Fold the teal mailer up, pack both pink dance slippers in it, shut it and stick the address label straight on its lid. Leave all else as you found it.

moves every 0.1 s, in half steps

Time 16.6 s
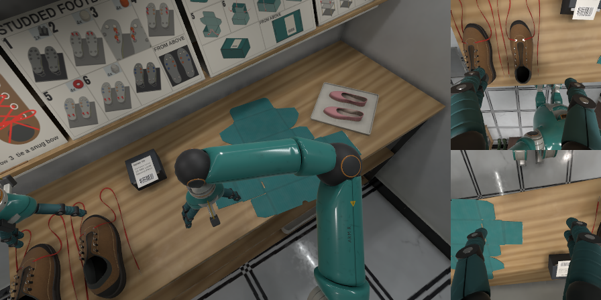C557 R476653301500600501408500460126t500425646i512574647m488574647e549614309 L381632287500600501591500541126t500575645i512426647m488426647e380609221

hold
R500496500 L500496500
R500488500e494508511 L501486498e501488498
R501476498e489508517 L501474498e502476496
R501466498502500501500e489496512 L501466498e504466497
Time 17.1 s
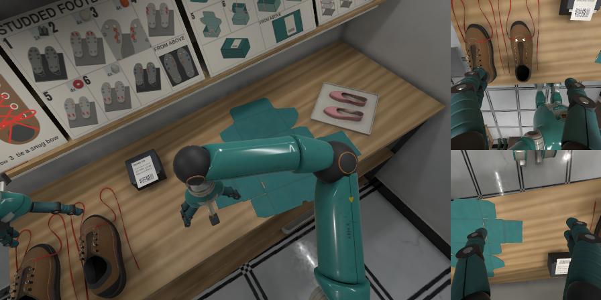C557 R476649300500600501408500460126t500425646i512574647m488574647e548615311 L381628286500600501591500541126t500575645i512426647m488426647e380606220

R500456500e489486508 L501458498e507460499
R500448500e486480504 L501446498502500501500e512454499
R500450500e487476502 L500448500e511456501
R501452498e491472500 L500452500e509456500
R500452500e492468498 L500452500e510452498
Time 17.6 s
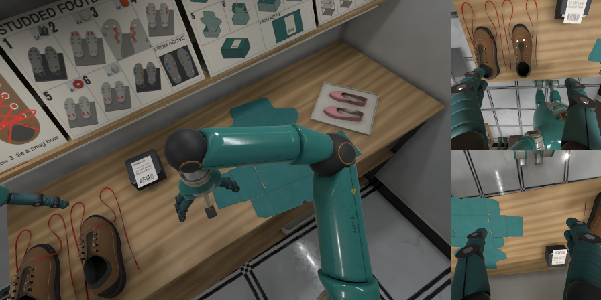C557 R476635300499600502408500460126t500425646i512574647m488574647e545609312 L381613286500600502591500541126t500575645i512426647m488426647e383594220

R500454500e495466497 L501454498e508454497
R501456498502500501500e496464495 L501456498e506456497
R501456498e498462495 L500456500502500501500e506456497
R500456500e497462492 L500454500e506458497
R500452500e496460491 L501452498e510454498
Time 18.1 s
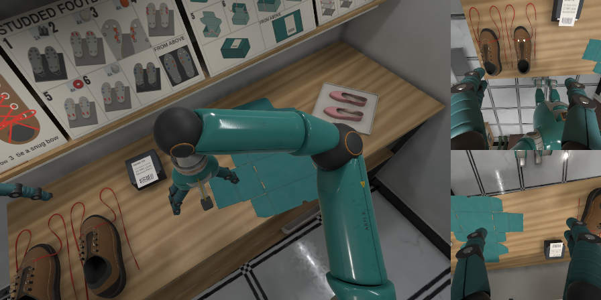C557 R476622300499600502408500460126t500425646i512574647m488574647e544598310 L382600286499600502591500541126t500575645i512426647m488426647e385581220

R501454498e498460490 L501454498e511454497
R501456498e499460488 L501454498e511456497
R501456498502500501500e501458485 L501456498e513456498
R500458500e500460482 L500458500e514458499
R500460500e500462482 L500460500e518460500
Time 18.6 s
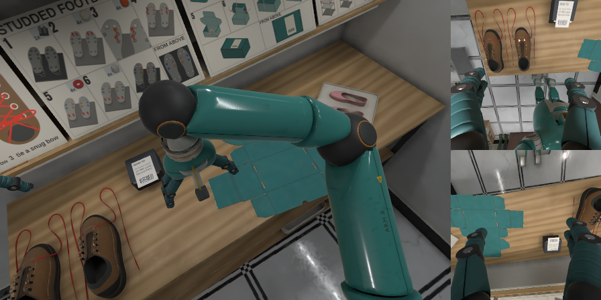C557 R476609300499600503408500460126t500425646i512574647m488574647e544587307 L382588285499600502591500541126t500575645i512426647m488426647e389568220

R499464502e500466479 L499464502e523462503
R501476503498500499500e500474479 L497476505e526468507
R500488504e500478478 L498490508498500499500e528474508
R496500507498500499500e500490487 L498504508e519490510
R497508505498500499500 L496510507498500499500e507502508
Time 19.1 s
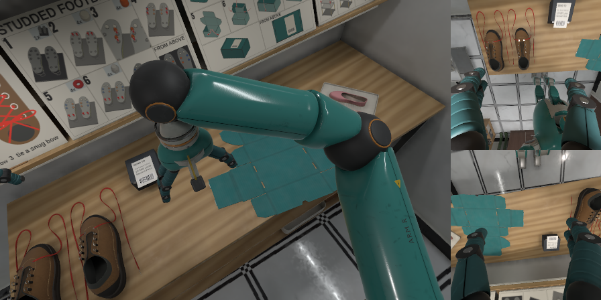C557 R476604300499600502409500460126t500425646i512574647m488574647e544580301 L382583286500600501591500541126t500575645i512426647m488426647e396560221

hold
hold
hold
R502496496500500500500 E500519
R500498500
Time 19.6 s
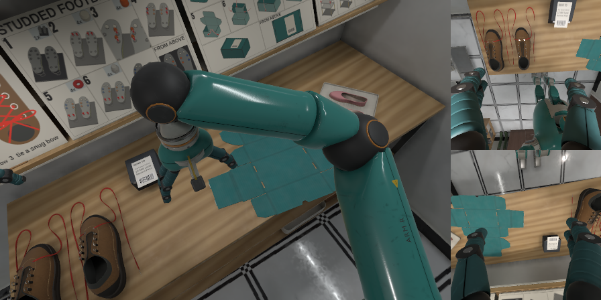C557 R476606301500600501408500460126t500425646i512574647m488574647e544581301 L381584287500600501591500541126t500575645i512426647m488426647e396561222

hold
hold
hold
hold
hold
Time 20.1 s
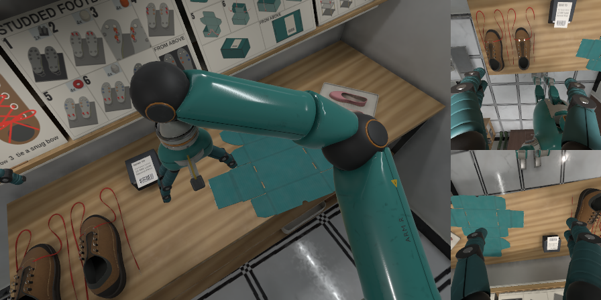C557 R476606301500600501408500460126t500425646i512574647m488574647e544581301 L381584287500600501591500541126t500575645i512426647m488426647e396561222

E499510
E496535
E491568
E488596
E486609
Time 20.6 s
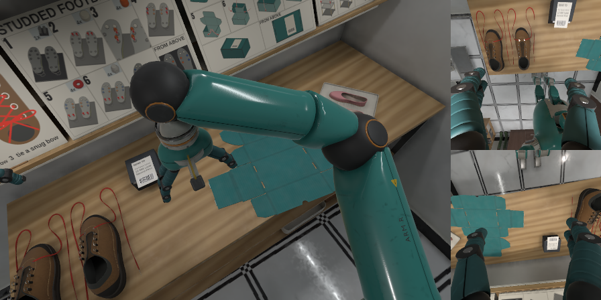C557 R476606301500600501408500460126t500425646i512574647m488574647e544581301 L381584287500600501591500541126t500575645i512426647m488426647e396561222

E487602
E490576
hold
hold
hold
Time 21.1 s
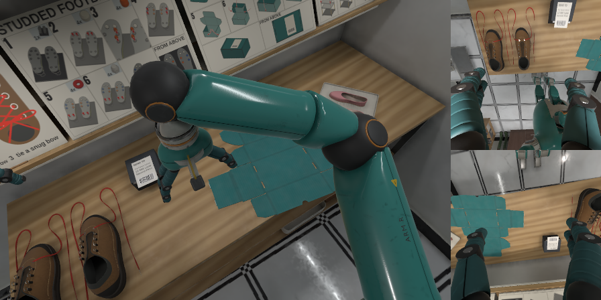C557 R476605301500600501408500460126t500425646i512574647m488574647e544581301 L381584287500600501591500541126t500575645i512426647m488426647e396561222

hold
hold
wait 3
B500497500
B500494501
B500491501
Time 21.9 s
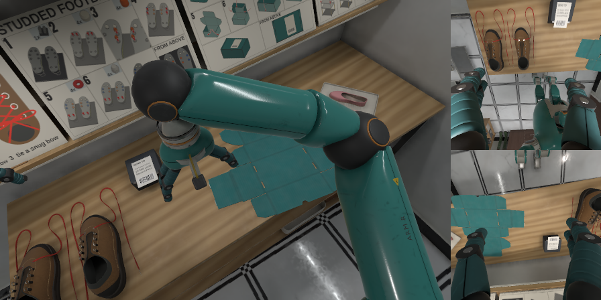C557 R477605301500600501409500460126t500425646i512574647m488574647e545581302 L382584287500600501591499541126t500575645i512426647m488426647e397561222

B500487501
B500484502
B501481503
B501479503
B500476503
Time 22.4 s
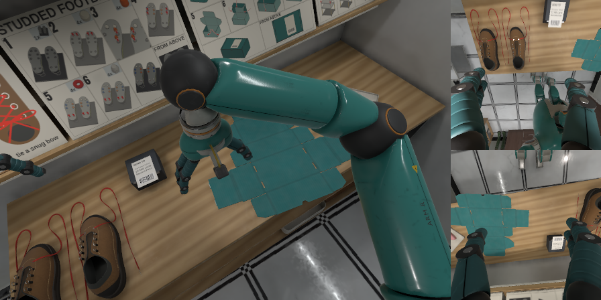C557 R485605305500600501409500459126t500425646i512574647m488574647e552581306 L391584291500600501591499542126t500575645i512426647m488426647e405561226

B500474503
B500471503
B501469504
B501467504
B501466504
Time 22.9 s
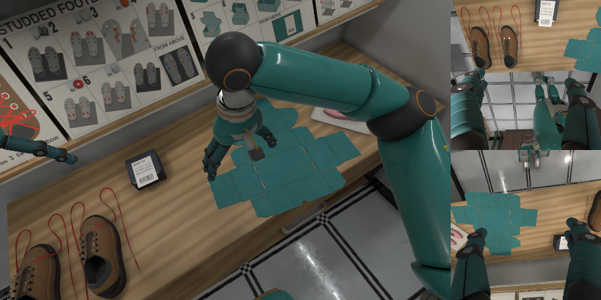C557 R498605312500600501409500458126t500425646i512574647m488574647e565581314 L403584295500600501590499543126t500575645i512426647m488426647e420561231

B500465504
B500464505
B501462505
B501462505
B501462504
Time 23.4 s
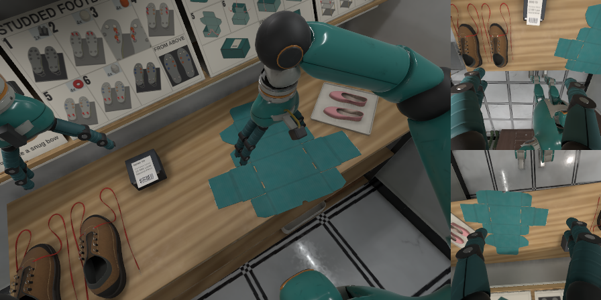C557 R516605321500600501410500456126t500425646i512574647m488574647e582581324 L422584303500600501589500545126t500575645i512426647m488426647e438561238

B500462504
B500462505
B501462505
B501463504
B501465504
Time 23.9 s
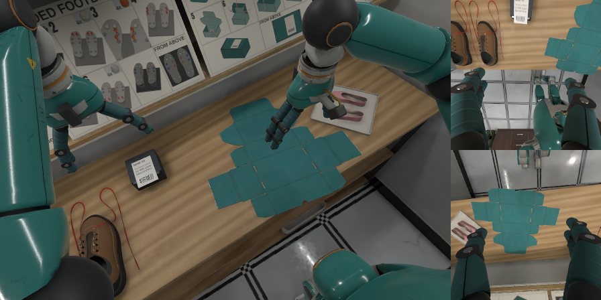C557 R533605330500600501411500454126t500425646i512574647m488574647e599581334 L439584311500600501589500546126t500575645i512426647m488426647e456561246

B501467504
B500468504
B500470504
B500472504
B501474503
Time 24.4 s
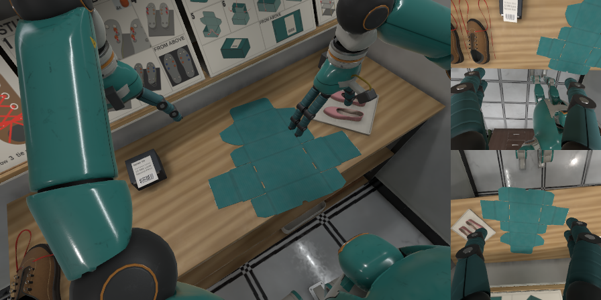C557 R545605337500600501412500453126t500425646i512574647m488574647e612581343 L452584316500600501588500547126t500575645i512426647m488426647e471561253

B501476503
B500479503
B500482502
B500486501
B500489501
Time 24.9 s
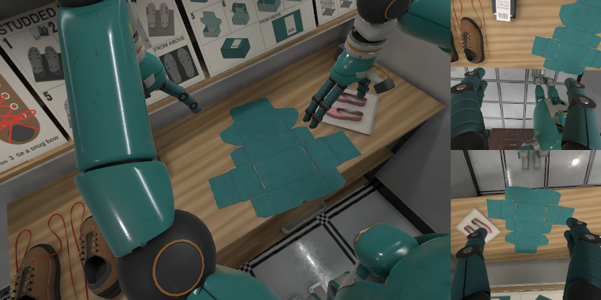C557 R554605342500600501412500452126t500425646i512574647m488574647e621581348 L461584321500600501588500548126t500575645i512426647m488426647e480561257

B500492501
B500495501
hold
hold
hold
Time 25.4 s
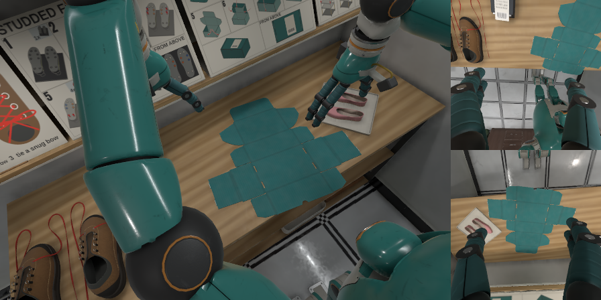C557 R555605343500600501412500452126t500425646i512574647m488574647e623581349 L462584321500600501587500548126t500575645i512426647m488426647e483561258

hold
hold
hold
L502502501
L504506505502498496500
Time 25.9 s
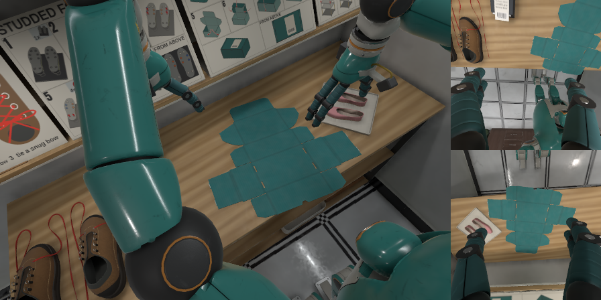C557 R555605343500600501412500452126t500425646i512574647m488574647e623581349 L462585321500600501587499549126t500575645i512426647m488426647e482561258

L510514512505496491500
L516520517507494488500
L522526523507490483500
L529530527509488480500
L538532531510486473500
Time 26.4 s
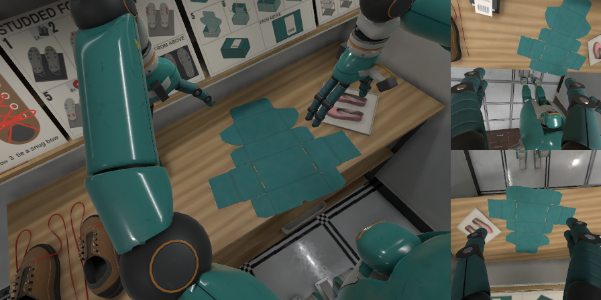C557 R555605343500600501412500452126t500425646i512574647m488574647e623581349 L469591328515598509582483555126t500575645i512426647m488426647e479564258

L545532531508482468500
L551532532507478461500
L558528531506474455500
L564520529502470449500
L570510526499466443500
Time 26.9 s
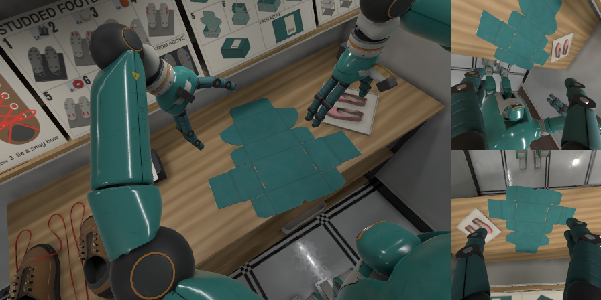C557 R555605343500600501412500452126t500425646i512574647m488574647e623581349 L486598337550584521551451571126t500575645i512426647m488426647e473573256

L572498522494464435500
L568484521487462427500
L563470518481460420500
L554454513474460413500
L542438511466462407500
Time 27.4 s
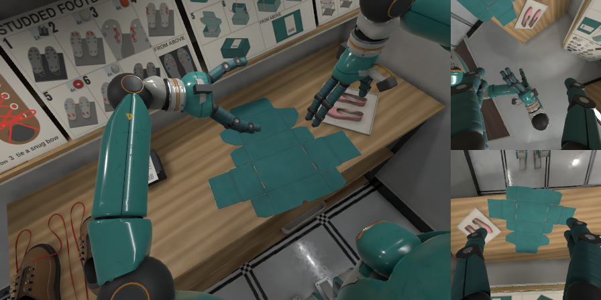C557 R555605343500600501412500452126t500425646i512574647m488574647e623581349 L504589342585536537482453587126t500575645i512426647m488426647e464584250

L523430512460462404500
L502430513456464404500
L482434513452468402500
L465444515448470402500
L452464518444472405500
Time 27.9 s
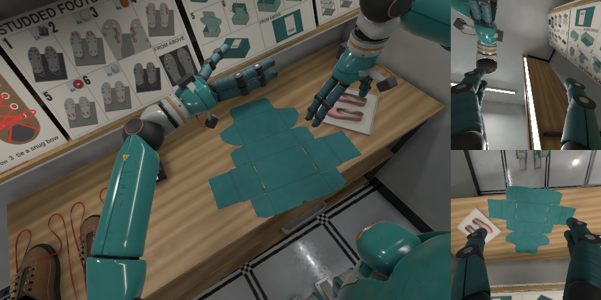C557 R555605343500600501412500452126t500425646i512574647m488574647e623581349 L500570347575480563445532577126t500575645i512426647m488426647e458594238

L443486517441474407500
L441512516438476408500
L443538513436478412500
L450562509433480417500
L460582499433482421500
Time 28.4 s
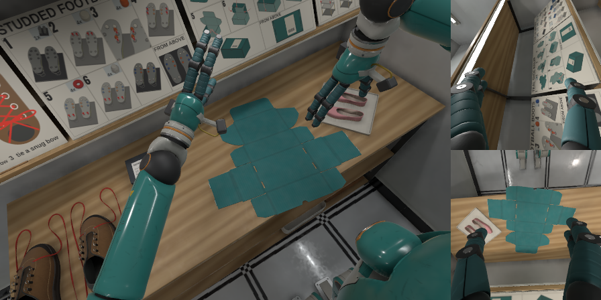C557 R555605343500600501412500452126t500425646i512574647m488574647e623581349 L484580351537479591493596526126t500575645i512426647m488426647e455598225

L473600488432482423500
L485610476429482428500
L500618466431484434500
L514620453433486439500
L522618442433486446500
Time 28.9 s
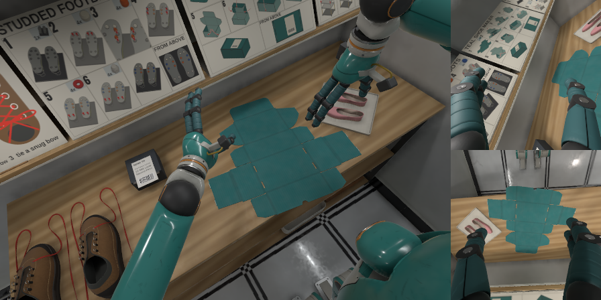C557 R555605343500600501412500452126t500425646i512574647m488574647e623581349 L483613341521523595555577469126t500575645i512426647m488426647e454601214

L532608431435486452500
L539602426437488457500e502498474
L541592422442490465500e502504479
L540580421446490469500
L538564425452492475500
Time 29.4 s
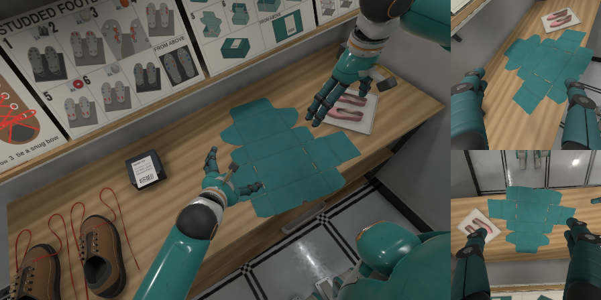C557 R555605343500600501412500452126t500425646i512574647m488574647e623581349 L494639320526562574581527448126t500575645i512426647m488426647e455599206

L535552430458494480500
L530542439464496483500
L525532450471496487500
L518522462478496490500
L511514474485498494500
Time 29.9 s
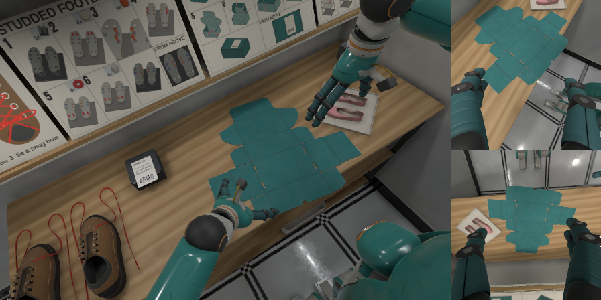C557 R555605343500600501412500452126t500425646i512574647m488574647e623581349 L501649305533576556586501448126t500575645i512426647m488426647e456597202

L506506489
L501502498
hold
hold
R503510506497512501500t500503500i500497500m500497500e513496500 L500504509498496499500t500497500i500503500m500503500
R506524514495524504500t500512500i500489500m500489500e530494503 L499510520498494499500t500488500i500512500m500512500e493522521
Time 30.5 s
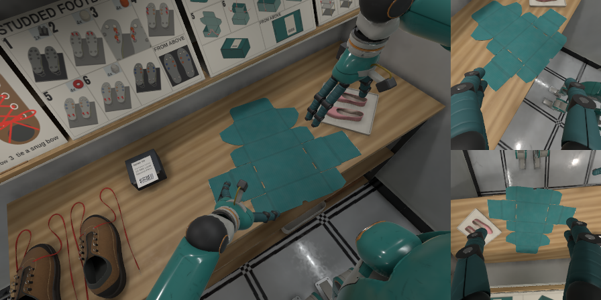C557 R556606343500600500410500455126t500426646i512573647m488573647e624581350 L501650305533577555586500449126t500575646i512427647m488427647e456598203

R509538525491540509500i500488500m500488500e544502507 L496516532498490499500t500488500i500512500m500512500
R512552533487554511500t500510499i500489499m500489499e550520513 L495522540496484498500t500490500i500511500m500511500
R512558536487560511500t500507499i500490499m500490499e549532515 L493524546496482498500t500493500i500511500m500511500
R512556538487560511500t500506500i500489500m500489500e550534513 L493524548496482498500t500494500i500511500m500511500
R514558537485560510500t500506500i500488500m500488500 L493524546497482496500t500494500i500511500m500511500
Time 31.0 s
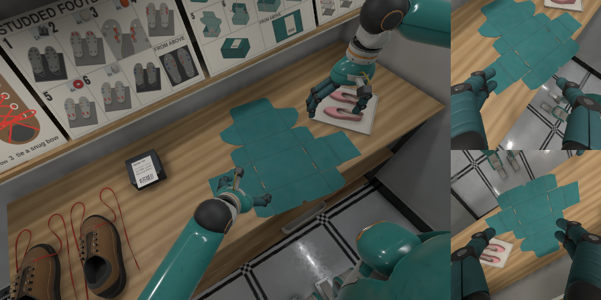C557 R558620352488599492401488504097t500441645i512555646m488555646e637586353 L500655316527578557592497462097t500559646i512445647m488445647e454606214

R514558537484562512500t500506500i500487500m500487500 L493524546496482495500t500494500i500511500m500511500
R512558536486562513500t500507500i500488500m500488500 L493524546496482498500t500493500i500511500m500511500
R514558537487562511500t500508500i500488500m500488500 L493526546496482498500t500492500i500511500m500511500
R515558535487562511500t500509500i500488500m500488500 L493526546496482498500t500492500i500511500m500511500
R513558534487560511500t500509500i500488500m500488500 L493524548496482498500t500491500i500512500m500512500
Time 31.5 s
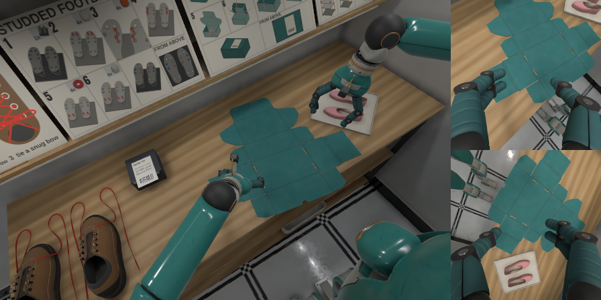C557 R561636362472595491422483561070t500451646i512538647m488538647e651596354 L497663329519579558597492478071t500549646i512461647m488461647e454614228

R513560534487560511500t500509500i500489500m500489500e544522494 L493524546496482498500t500491500i500512500m500512500
R513560534487562511500t500509500i500495500m500495500 L493524546496482498500t500491500i500505500m500505500
R512558536487562511500t500512500i500496500m500496500 L492524545496482498500t500490500i500506500m500506500
R513560534486562513500t500512500 L493526546496482498500t500489500
R513558534486562513500t500502500i500497500m500497500 L493526548496482498500t500498499i500504499m500504499
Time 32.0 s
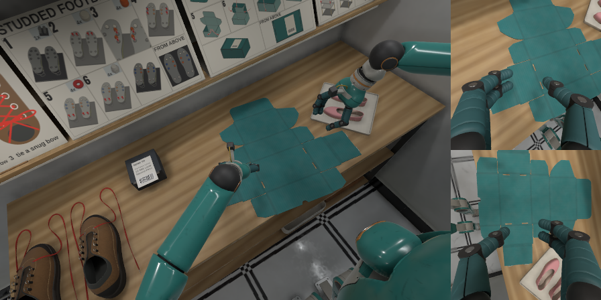C557 R564653373458591500472487595045t500466646i512528647m488528647e662603352 L495670342511581557599489495046t500535646i512472647m488472647e457621241

R513558534487562511500t500508498i500491498m500491498 L493524548496482498500t500491498i500509498m500509498
R511558535487562511500t500502500i500499500m500499500 L493524546496482498500t500498500i500501500m500501500e519512544
R512558533487560511500t500509498i500496499m500496499 L493526546496482498500t500491498i500504499m500504499
R512558533487562511500t500501501i500504501m500504501 L493524548497482496500t500498501i500496501m500496501
R512560533485562510500e505520498 L493524546497482496500
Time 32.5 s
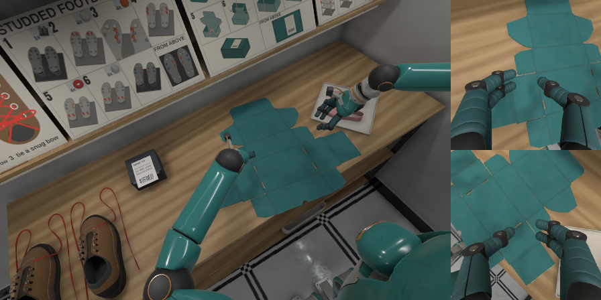C557 R567667382452587513525499597033t500473645i512524646m488524646e667610351 L493676354505583555599487511034t500528645i512477646m488477646e463625253

R512558533487560511500 L493524546496482498500t500501501
R510552532489558512500 L495524543496484498500
R507542524491546509500 L496520534496488498500
R505528516493530505500 L497512523498492499500
R502514508496516503500 L499504511500496500500
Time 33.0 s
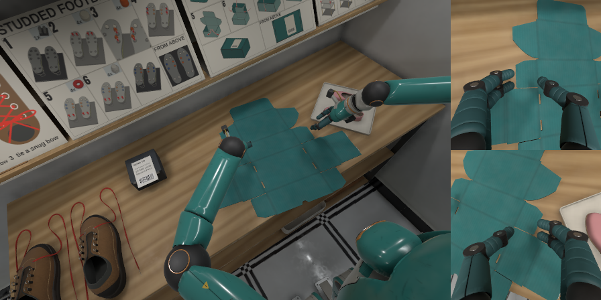C557 R569682391455585527569514571038t500472646i512527647m488527647e666616351 L491682365499585553595485526037t500528646i512473647m488473647e470629263

R501504503
L500500500
hold
hold
hold
R500518500 L500518500
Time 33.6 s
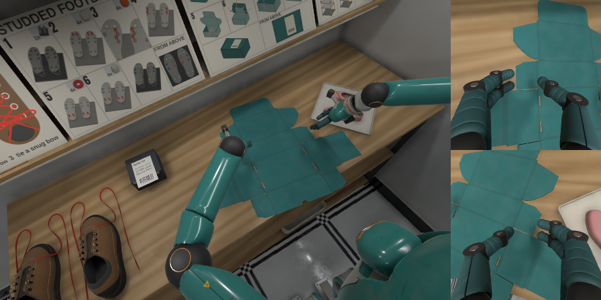C557 R569682391455585528571515569038t500472646i512527647m488527647e666616351 L491683366498585553595485526037t500528646i512473647m488473647e470629263

R499540502 L497540501
R500560504 L496562503500498500500e508526502
R499568506 L495570504e512528504
R499562502 L497564501
R500546500 L500546500
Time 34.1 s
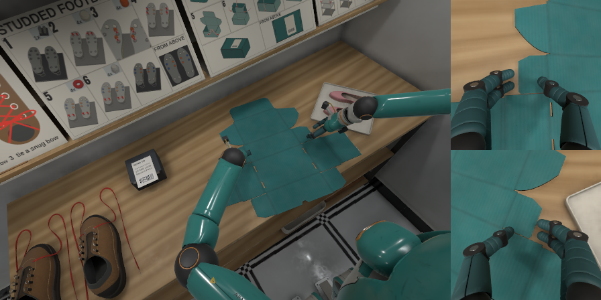C557 R569697392455585528571515569038t500472646i512527647m488527647e664625351 L490698366498585553595485527037t500528646i512473647m488473647e472636264

R500530500e496510500 L501532498
R501520498 L501522498
R501514498 L499518497
L501516498m500498501
R501512498m500502501
Lm500496502
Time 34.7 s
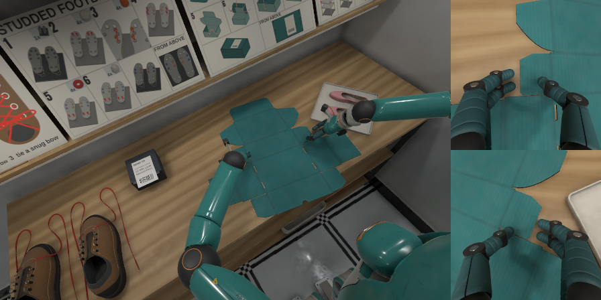C557 R569701392455585529571514569037t500472646i512527647m488525645e663626351 L490701366497584554595486527036t500528646i512473647m488475645e473638264

Rm500503502
R500508496m500504502 L504510497m500495503
R498504495m500504503 L505506496
R495502488 L506504489m500495503
R490502481m500503502 L506504480
R484504475 L501504469m500496502
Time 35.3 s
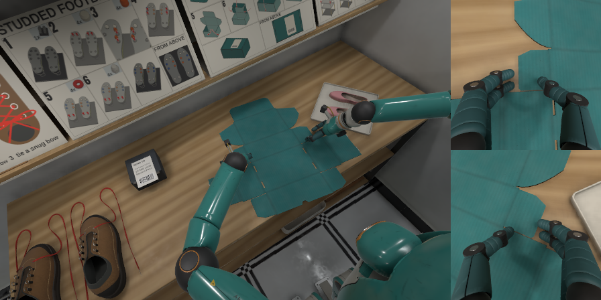C557 R568700390455585529571514569040t500472646i512527647m488530648e663626351 L491701364498585553595486527037t500528646i512473647m488473647e472638263

R475506475 L493504458
R467506478m500498500 L486504450m500495501
R462506478m500497500 L482506445
R461506479m500496500 L479506441e470490450
R461506479m500494500 L481506442
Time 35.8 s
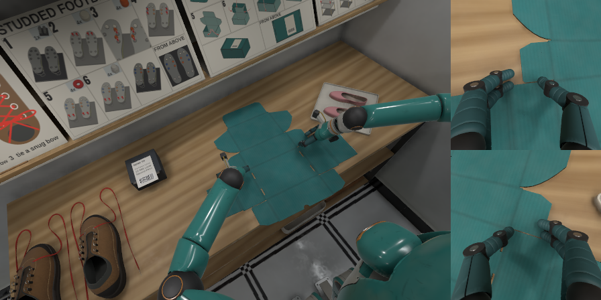C557 R559700384456585529571514569040t500472646i512527647m488532647e657629352 L487700350497584554595486527038t500528646i512473647m488471647e465637251

R468506483m500493500 L486506454
R477504488m500492499 L490506468m500498500
R490502497m500491499 L494502486m500499500
R498494508 L494494499m500500499
R501476512m500492499e504480502 L494478506m500501500
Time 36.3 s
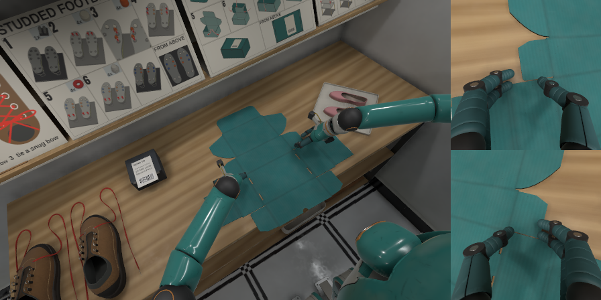C557 R556699384455585528571514569037t500472646i512527647m488525647e654630353 L485700345498585553595486527039t500528646i512473647m488470647e462635245

R501460512m500494499e505470503 L494460508m500502500
R503462506m500501500e505474503 L496460503m500502500
R504474502m500504500 L498474499m500502500
R501486503 L499484502
R497494501
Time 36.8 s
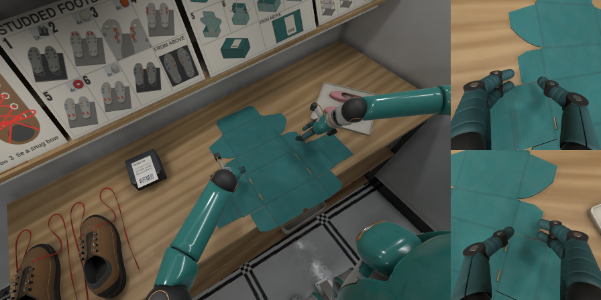C557 R556691385455585528571515569038t500472646i512527647m488526647e655624353 L484691346498585553595485527038t500528646i512473647m488472647e461631245

hold
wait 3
R500504500 L498504499
hold
hold
L501502498
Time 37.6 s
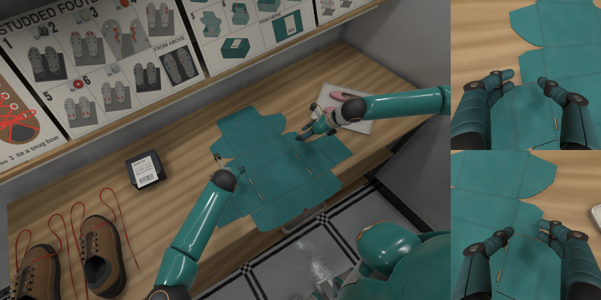C557 R556691385455585528571515569038t500472646i512527647m488527647e655624353 L484692346498585553595485527038t500528646i512473647m488472647e461631245

hold
L500502500
R504500497497500501500 L502500496501506503500
R507496495492498502500 L506494489506518506500
R512490490485496503500 L510488481512532511500
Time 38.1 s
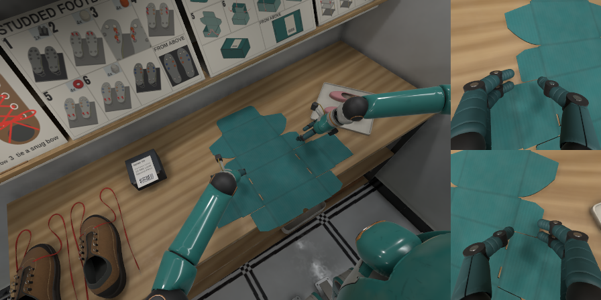C557 R557690384454585524570518569038t500472646i512527647m488527647e656623353 L485691344500583556598488517038t500528646i512473647m488472647e460630243

R519486485477494506500 L515482472517546516500
R523482483471494507500 L518480466519556519500e481470451
R525482484469494506500 L519480465521560520500
R525482484468492508500 L519478465521562520500
R524482481468492508500 L520480463521562520500
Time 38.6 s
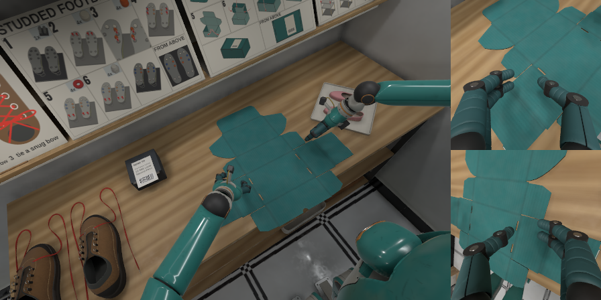C557 R564685379448585497563541565038t500472646i512527647m488527647e662622352 L490685335519573565593509463038t500528646i512473647m488473647e455623230

R523480483469492506500 L518476466522560518500
R521482482469492506500 L517478468520558518500
R520484484471494507500 L523482469522554518500
R522484484471494507500 L538488466530552520500
R523482483469492506500 L556494464539550521500
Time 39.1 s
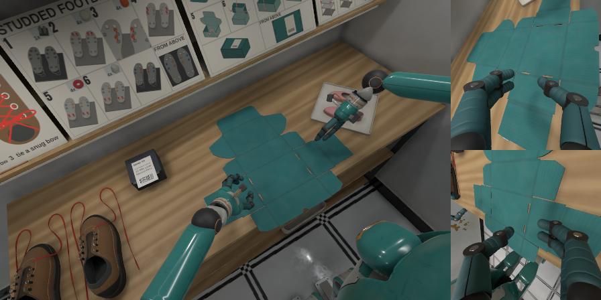C557 R570680374444577470556562554038t500472646i512527647m488527647e666624350 L499680326541563566559537428038t500528646i512473647m488473647e454618221

R524482481469492506500 L570502462547546518500
R524484481469492506500 L582506462552542517500
R523484483469492506500 L585508464553540515500
R521484482469492506500 L585508464553538515500
R522482480468492508500 L585508464555538516500
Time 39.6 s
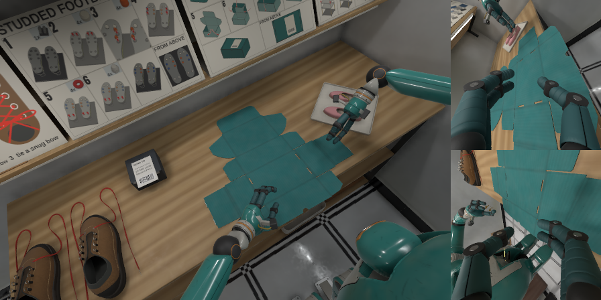C557 R576675368443561445548579537038t500472646i512527647m488527647e666628350 L522681316560537571522577441038t500528646i512473647m488473647e457636210

R524482481468492508500 L582510465554536517500
R524484481469494506500 L575520465551524518500
R521484482469492506500 L566532465548508521500e562586451
R522484480468492508500 L554554467541482522500
R522484480471494507500 L542566472534464521500
